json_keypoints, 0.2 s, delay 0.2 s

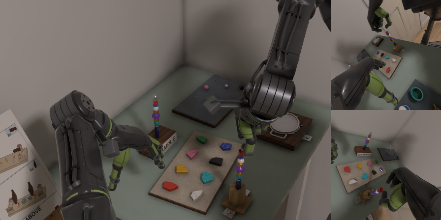R 320 -102 170, -1 1 -100, 57 -82 -1, 13, tips 18 27 106, 17 67 107, 6 43 74, -10 41 64, -21 39 59. L 495 55 137, -2 0 -100, 42 91 -1, 96, tips 15 12 123, 21 -106 124, 4 -106 125, -13 -107 122, -28 -104 102. Base. Camera 65 609 789, 44 -69 -57, -86 -52 -3
{"right": {"points": [320.9, -102.5, 290.4, 310.6, -88.0, 170.6, 329.4, -115.3, 170.3], "thumb": [17.8, 27.1, 106.1], "index": [17.3, 66.9, 107.3], "middle": [6.2, 43.5, 73.8], "ring": [-10.1, 40.9, 63.8], "little": [-21.4, 39.3, 59.0]}, "left": {"points": [497.0, 55.6, 256.8, 518.9, 108.1, 136.2, 470.2, 2.8, 137.4], "thumb": [15.1, 12.0, 123.1], "index": [21.1, -105.7, 124.2], "middle": [4.0, -106.2, 125.3], "ring": [-12.5, -106.9, 121.6], "little": [-28.1, -104.4, 102.2]}, "base": [0.0, 0.0, 0.000]}

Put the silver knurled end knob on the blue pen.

{"right": {"points": [366.5, -161.9, 303.0, 356.5, -147.7, 183.1, 375.9, -174.5, 182.9], "thumb": [17.8, 27.0, 106.4], "index": [17.5, 67.5, 107.9], "middle": [6.2, 43.7, 73.5], "ring": [-10.1, 39.8, 65.7], "little": [-21.1, 39.4, 59.2]}, "left": {"points": [497.2, 55.0, 256.7, 519.1, 107.6, 136.2, 470.4, 2.3, 137.2]}, "base": [0.1, 0.1, 0.000]}
